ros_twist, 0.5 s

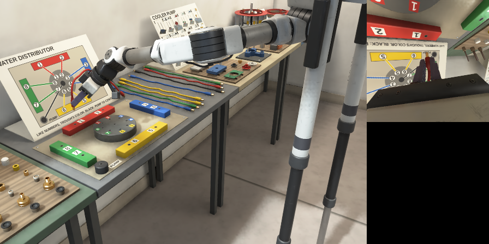R 789 525 116, 53 49 -69, -66 75 2, 12. Base. Camera -303 1047 641, 64 -61 -47, -70 -72 -2

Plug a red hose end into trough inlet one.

twist: {linear: {x: 0.003, y: 0.008, z: -0.061}, angular: {x: -0.02, y: 0.01, z: 0.00}}
gripper: {position: 0.000}
cmd_vel: {linear: {x: 0.000, y: 0.000}, angular: {z: 0.000}}
